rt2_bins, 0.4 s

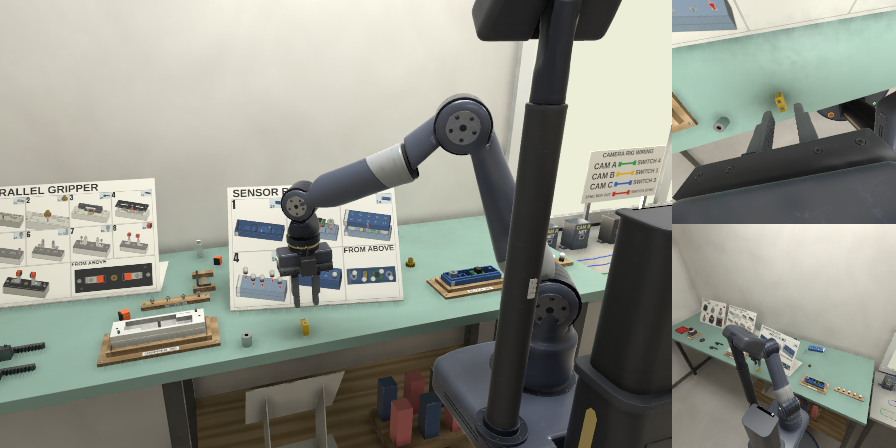R 282 419 79, 0 -1 -100, -1 -100 1, 30. Base. Camera -606 602 586, 90 -26 -35, -27 -96 -1

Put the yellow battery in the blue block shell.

0 128 129 117 128 128 128 186 128 128 128
